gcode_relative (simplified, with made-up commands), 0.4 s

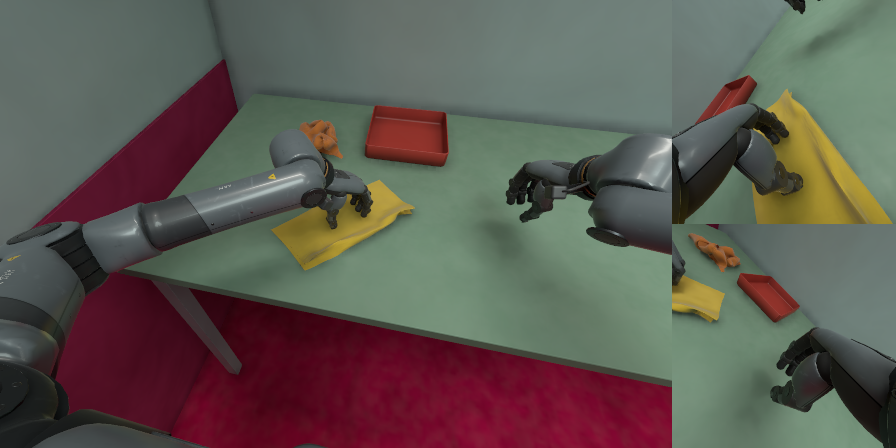R 616 -238 105, 7 2 -100, 96 27 8, 26, tips 17 26 123, 25 68 125, 6 68 125, -15 69 121. L 596 95 20, -1 -1 -100, -72 69 0, 59, tips 17 -9 123, 27 -84 125, 6 -85 125, -16 -85 121. Base. Head 13 49. Camera 127 17 534, 64 14 -75, 22 -98 0

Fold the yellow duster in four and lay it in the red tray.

T1 G91 G1 X0.0 Y0.0 Z0.0 A0.0 B0.0 C0.0 S26.8
T2 G91 G1 X0.0 Y0.1 Z-5.2 A0.0 B0.0 C0.0 S59.2
